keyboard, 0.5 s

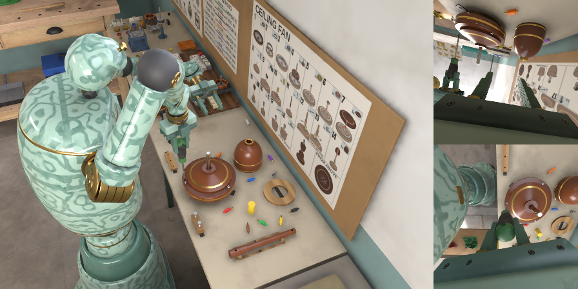R -123 864 882, 1 100 -2, 81 1 59, 31. L -19 919 1149, 43 30 -85, 89 -1 45, 55. Base. Camera 1103, 0 70 72, 100 1 0

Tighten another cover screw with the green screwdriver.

R> d1 r1 w1 k1 q56 j1 x9
